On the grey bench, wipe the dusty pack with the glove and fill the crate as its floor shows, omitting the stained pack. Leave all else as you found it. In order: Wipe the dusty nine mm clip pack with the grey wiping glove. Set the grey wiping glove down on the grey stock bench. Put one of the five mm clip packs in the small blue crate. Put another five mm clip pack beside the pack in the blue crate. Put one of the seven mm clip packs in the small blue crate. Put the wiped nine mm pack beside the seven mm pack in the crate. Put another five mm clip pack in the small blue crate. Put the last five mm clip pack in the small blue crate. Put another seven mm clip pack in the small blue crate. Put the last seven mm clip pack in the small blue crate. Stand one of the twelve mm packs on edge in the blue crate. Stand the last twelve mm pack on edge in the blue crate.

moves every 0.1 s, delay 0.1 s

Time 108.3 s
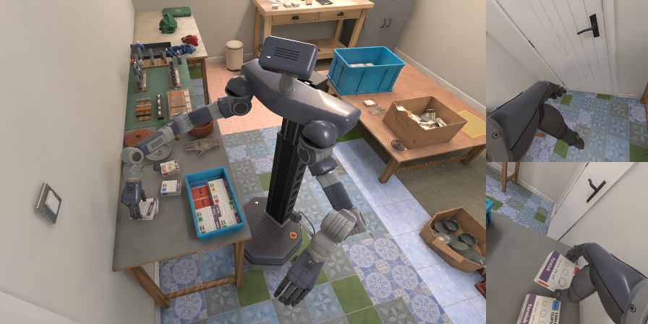C548 R393734396500600498498498400066t515507625i524589625m507589625r490543556l478542551e427693489 L534700312482598505557506582096t515512623i521394624m504394625r487393622l472396602e601708365

R547500524497492499500e510518535
R548500524497491499500e513518531
R548499524497492499500e515519529
R548500525497492499500e517519528
R548500525496492498500e520519527
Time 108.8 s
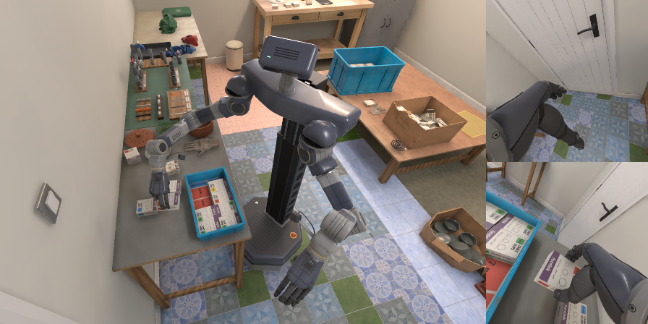C548 R419734408501600491512491401066t515507625i524589625m507589625r490543556l478542551e433703508 L534700313482598505557506582096t515512623i521394624m504394625r487393622l472396602e601708365

R549500525496491498500e522518525
R548501524497491499500e523517523
R544501522497492499500e522515520
R539502520498493499500
R530502516498495499500
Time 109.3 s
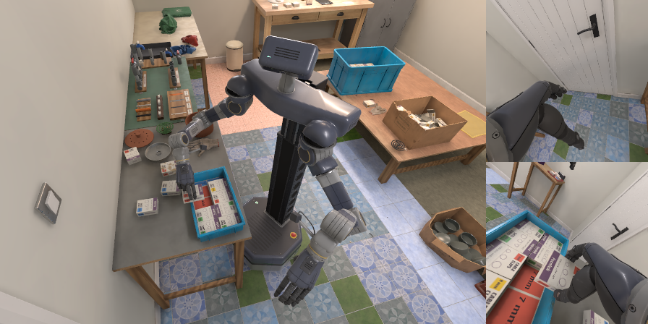C548 R444735419504599484526484405066t515507625i524589625m507589625r490543556l478542551e446713521 L534700313482598504557507582096t515512623i521394624m504394625r487393622l472396602e601708365

R520502511498496499500
R510501506
hold
hold
R500500501
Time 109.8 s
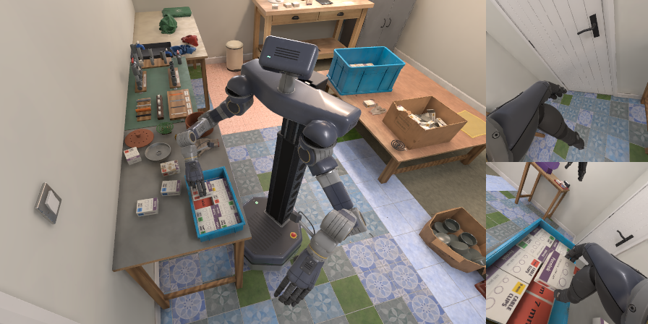C548 R452735423506598483531482407066t515507625i524589625m507589625r490543556l478542551e453717526 L534700312482598504557506582096t515512623i521394624m504394625r487393622l472396602e601708365

R500501501
R500510501501500500500
R499521501
R497527500
R496528500e511507502
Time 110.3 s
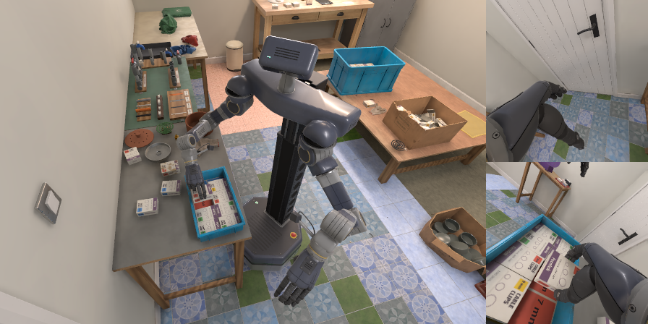C548 R451742423506598484531483406066t515507625i524589625m507589625r490543556l478542551e455719526 L534700312482598504557507582096t515512623i521394624m504394625r487393622l472396602e601708365

R498527500e511506502
R500525500500501500500e510506501
R503517496
R504509491
R504503493
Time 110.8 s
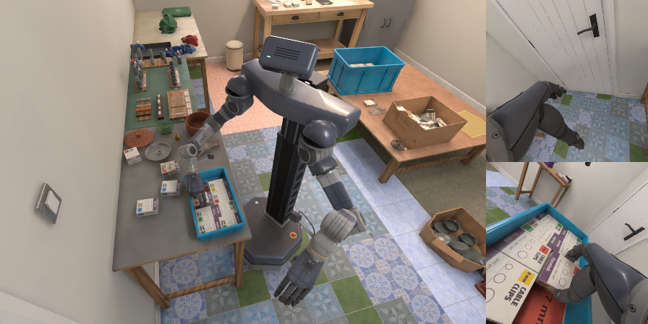C548 R451755421506598484530482406066t515507625i524589625m507589625r490543556l478542551e460722525 L534700313482598504557507582096t515512623i521394624m504394625r487393622l472396602e601708365

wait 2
R500501500t501510500i500496500m500496500
Rt500499500i500500501m500499500
Rt500499500i500502500m500502500
Rt500498500i500503500m500503500
Rt500498500i500504499m500504500
